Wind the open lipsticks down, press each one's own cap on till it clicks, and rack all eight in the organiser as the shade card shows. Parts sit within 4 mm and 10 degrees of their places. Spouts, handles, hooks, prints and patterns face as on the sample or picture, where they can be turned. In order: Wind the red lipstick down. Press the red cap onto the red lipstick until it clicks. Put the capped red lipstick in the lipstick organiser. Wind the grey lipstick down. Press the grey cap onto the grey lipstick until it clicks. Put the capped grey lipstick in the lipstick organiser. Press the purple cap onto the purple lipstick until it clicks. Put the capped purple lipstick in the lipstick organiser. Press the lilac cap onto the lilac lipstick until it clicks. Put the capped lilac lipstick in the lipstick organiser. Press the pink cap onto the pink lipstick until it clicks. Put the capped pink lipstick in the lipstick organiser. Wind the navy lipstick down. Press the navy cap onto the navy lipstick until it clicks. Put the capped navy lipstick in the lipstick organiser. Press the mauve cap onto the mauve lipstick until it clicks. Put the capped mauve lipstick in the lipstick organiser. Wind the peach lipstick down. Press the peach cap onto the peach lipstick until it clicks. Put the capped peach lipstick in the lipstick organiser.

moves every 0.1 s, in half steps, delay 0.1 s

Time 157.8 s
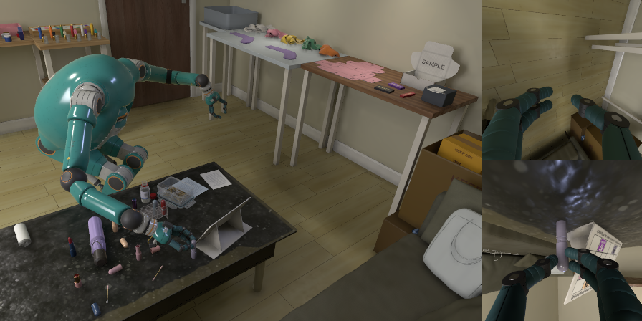C531 R467741494584554508489502599011t500486645i512513646m488517647e357699530 L485716740549586512574451546027t500523645i512479646m488479646e401679782

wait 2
Rt500504498m500494498
R500498500t500502500i500499500m500498500
Rt500499500i500501500m500501500
Rt500498500i500503500m500502500
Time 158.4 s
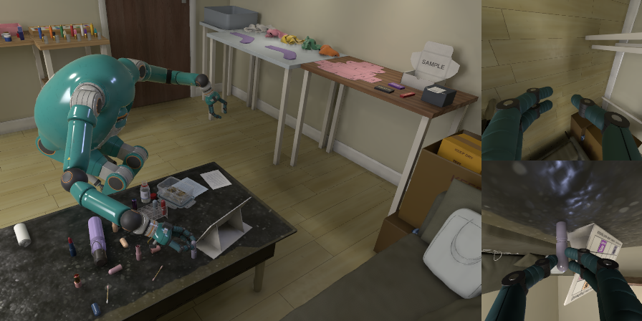C531 R467741494584554508489502599013t500485646i512513646m488517647e357699530 L485716740549586512574451546027t500523645i512479646m488479646e401678782

Rt500497500i500504500m500503500
R500498500t500496500i500505500m500504500
R498492500t500494500i500507500m500504500
R494482499m500502499
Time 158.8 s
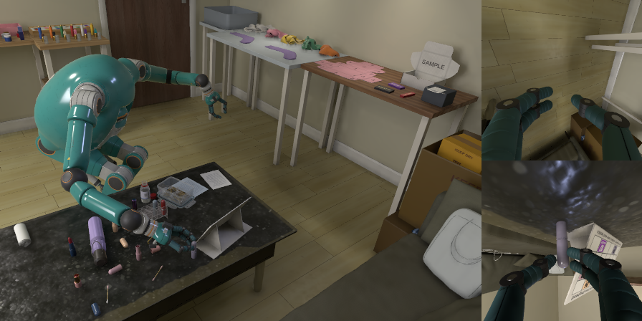C531 R467741494584554508489502599021t500482646i512517646m488521647e356699530 L485716740549586512574451546027t500523645i512479646m488479646e401679782

R490462500498498502500
R490442500493496507500t500498500e476454467
R500438500481490527500e500420449
R512446502467480545500e535398446
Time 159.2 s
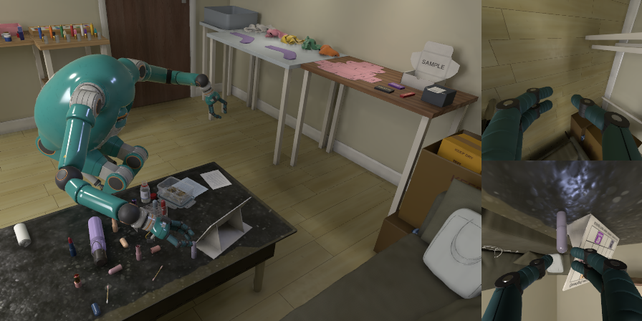C531 R465731494581558507487506599028t500477646i512522646m488522646e354689523 L485716740549586512574451546027t500523645i512479646m488479646e401679782

R516462503462474552500
R514476503463472554500
R510488500470474549500
R511494498475474544500
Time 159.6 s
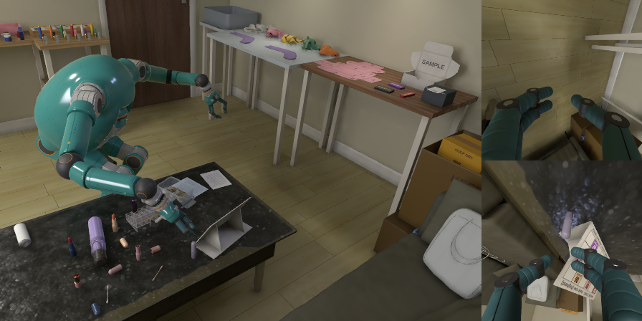C531 R468724495552585500462522590028t500477646i512522646m488522646e369671518 L485716740549586512574451546027t500523645i512479646m488479646e401679782

R512504500480474541500
R512508502482474539500
R512516502485476538500
R514524503487476534500
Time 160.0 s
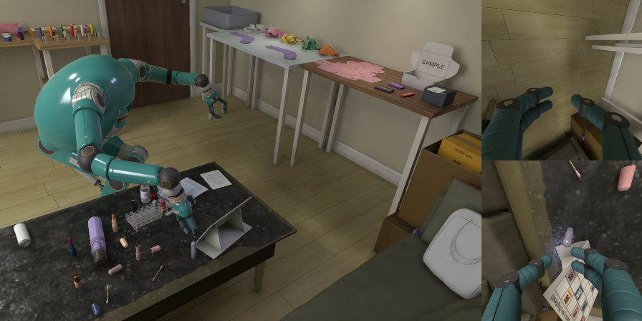C531 R469726494523597494440519577028t500477646i512522646m488522646e388668523 L485716740549586512574451546027t500523645i512479646m488479646e401679782

R509528504491482525500
R506528503495492515500
R502518500
R502506500
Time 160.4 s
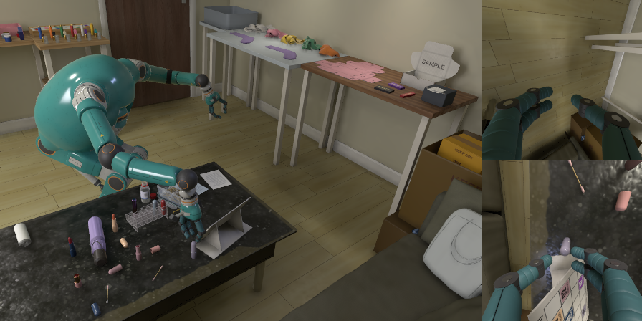C531 R470732494507599491429512570028t500477646i512522646m488522646e398669528 L485716740549586512574451546027t500523645i512479646m488479646e401679782

hold
hold
R500500500500498500500
R500502500
R500514500
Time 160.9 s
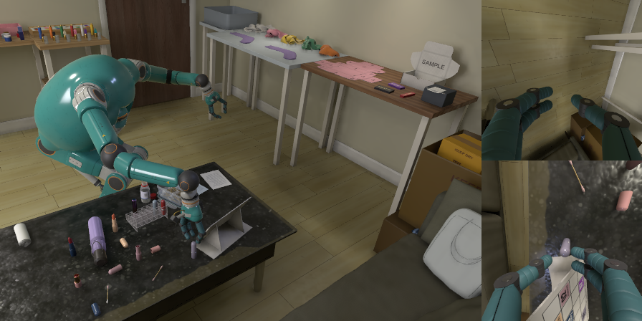C531 R470732494507599490429512569028t500477646i512522646m488522646e398669528 L485716740549586512574451546027t500523645i512479646m488479646e401679782

R502526502
R502528500
R500524500
R500520500
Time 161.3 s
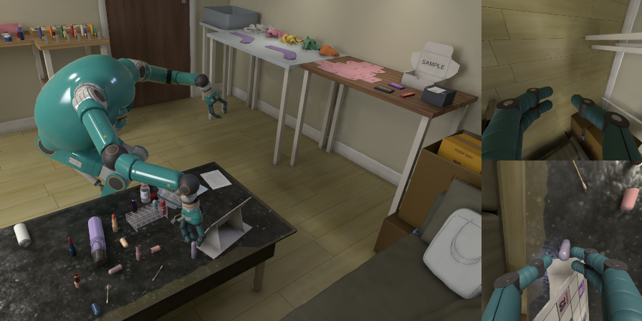C531 R470737494507599490429512569028t500477646i512522646m488522646e399672530 L485716740549586512574451546027t500523645i512479646m488479646e401679782

R500516500
R502508500
R500504500
R500502500
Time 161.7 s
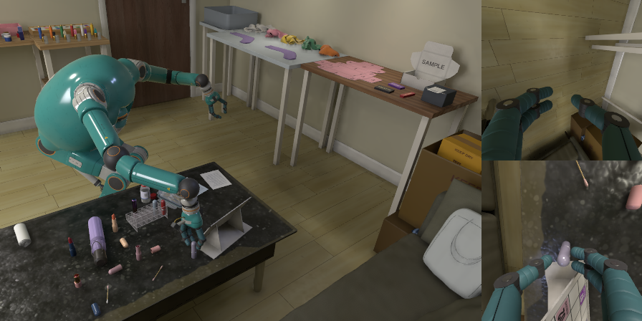C531 R470740494507599490429512569028t500477646i512522646m488522646e399673530 L485716740549586512574451546027t500523645i512479646m488479646e401679782

hold
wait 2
Rt500505500i500496500m500496500
R500498500
Rt500505500i500496500m500496500
